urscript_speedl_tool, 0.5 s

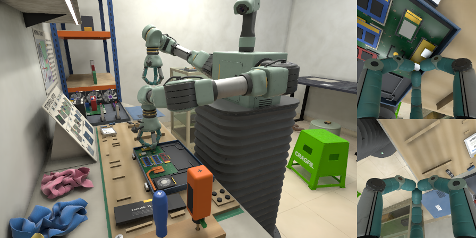R -125 191 1064, 0 100 0, -81 0 59, 5, tips 0 -10 133, 9 5 133, -9 6 133. L -124 437 850, 0 100 0, -99 0 13, 12, tips 0 15 132, 11 -6 132, -12 -7 133. Base. Camera 467, 0 33 94, 100 0 0

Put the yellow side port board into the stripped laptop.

speedl(in_tool([0.000, 0.000, 0.000, 0.00, 0.00, 0.00]), a=5) # right
rq_move(246) # right
set_thumb([0.000, 0.000, 0.000]) # right
set_index([0.000, 0.000, 0.000]) # right
set_middle([0.000, 0.000, 0.000]) # right
speedl(in_tool([-0.002, -0.001, 0.000, 0.00, 0.00, 0.00]), a=5) # left
rq_move(232) # left
set_thumb([0.000, 0.012, 0.006]) # left
set_index([0.010, -0.006, 0.004]) # left
set_middle([-0.016, -0.016, 0.012]) # left
set_base([0.000, 0.000, 0.000])
